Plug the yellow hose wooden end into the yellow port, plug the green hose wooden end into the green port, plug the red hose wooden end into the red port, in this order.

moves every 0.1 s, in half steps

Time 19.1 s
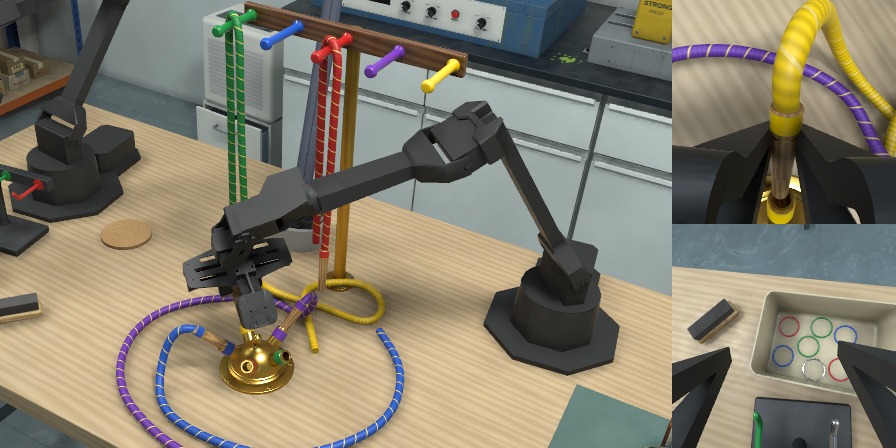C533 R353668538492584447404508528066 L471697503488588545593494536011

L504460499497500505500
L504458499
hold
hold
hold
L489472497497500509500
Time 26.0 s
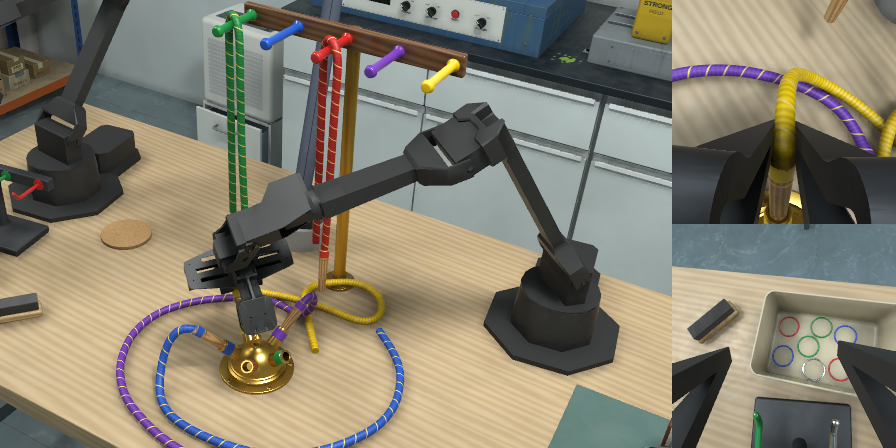C533 R353668538492584447404508528066 L471695504486583554594493534010

L504474442494490502500
L495462466497494505500
L493460471
L493464465
L502484442494492502500
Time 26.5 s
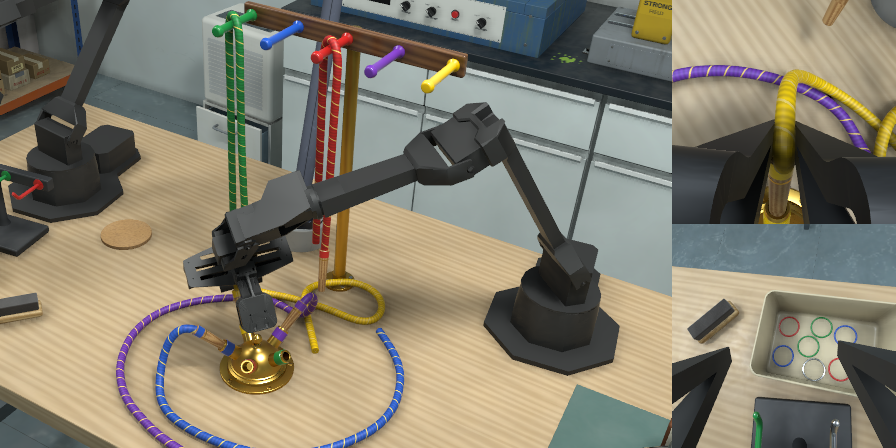C533 R353668538492584447404508528066 L471694504487583554594493534009

L513504416493486498500
L523520389492482494500
L531530368491478492500
L534532365
L533532363491476492500
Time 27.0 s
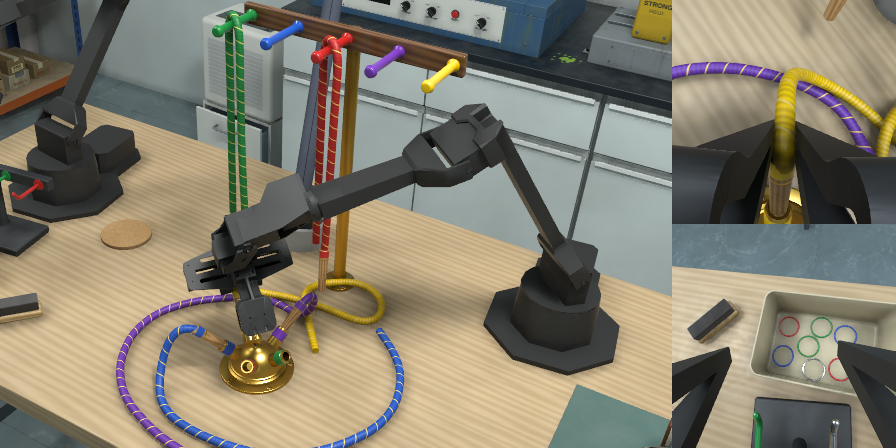C533 R353668538492584447404508528066 L471695504487583554594492534009

hold
L534528365
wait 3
L521510396492482496500
L509492430494488502500
L496474463496492508500
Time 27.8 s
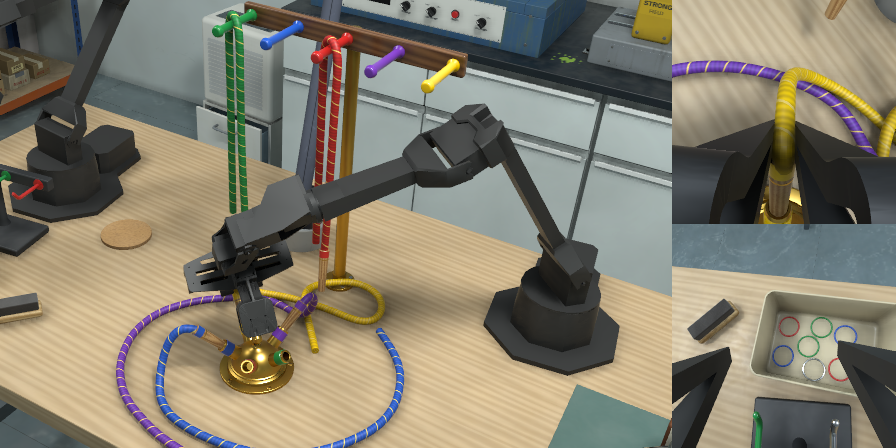C533 R353668538492584447404508528066 L471695504487583555594492534009

L489458493497496511500
L489456497498498513500
L491454497
L492454494497498511500
hold
L492454496497498511537
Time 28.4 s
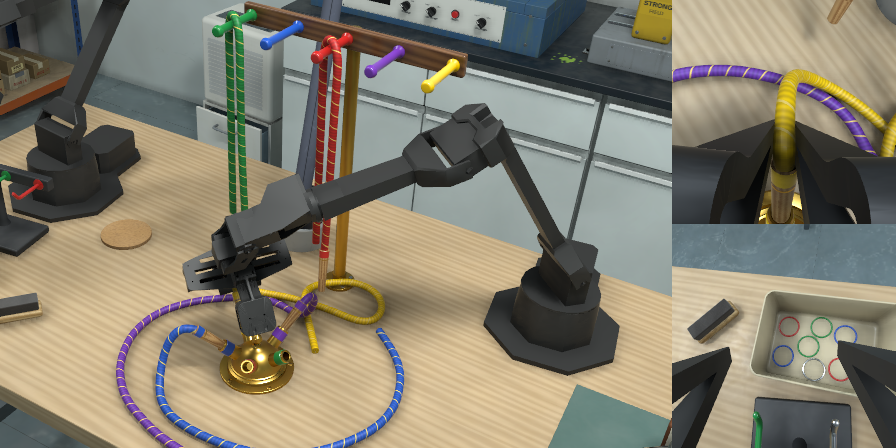C533 R353668538492584447404508528066 L471695504486583555593493535009

hold
hold
hold
hold
hold
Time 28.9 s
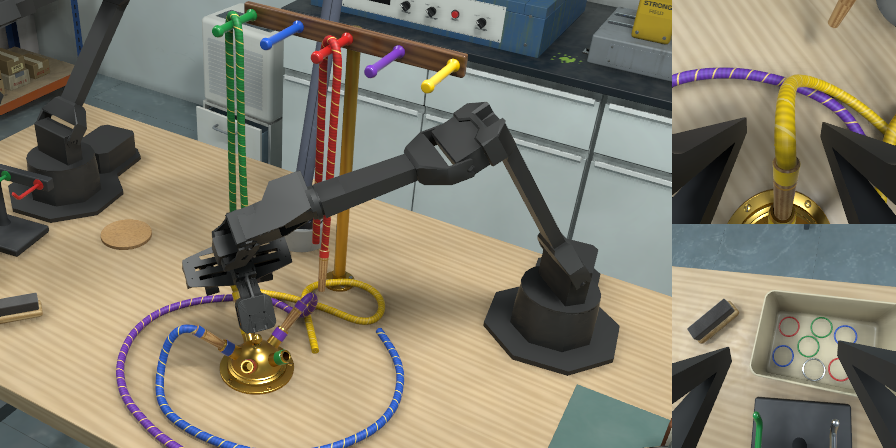C533 R353668538492584447404508528066 L470694504484583554593495535046

L496462493
L502450480500500506500
L507432468502502506500
L505402475508514510500
L496382499517530513500
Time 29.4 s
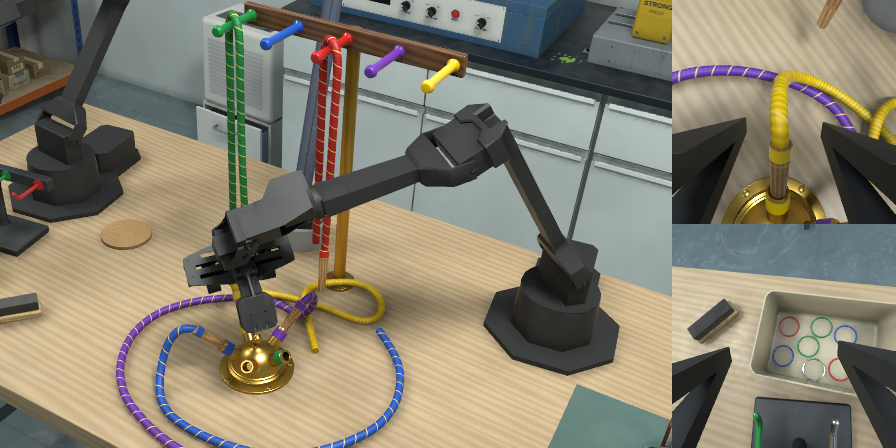C533 R353668538492584447404508528066 L472689502487581557595493531046

L493386555531550517500
L492418606542566514500
L485462635545578510500
L478490646544582511500
L483508623535572510500
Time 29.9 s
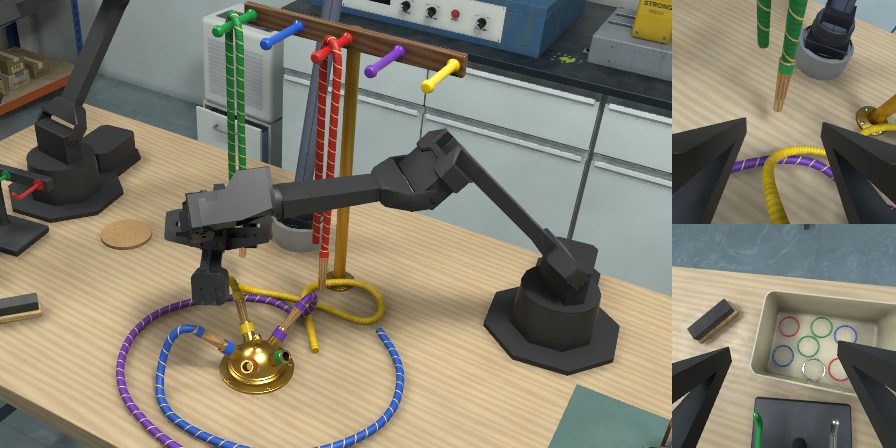C533 R353668538492584447404508528066 L470680520514563577599496486046

L494514590524554509500
L499504549513532508500
hold
L497484505
hold
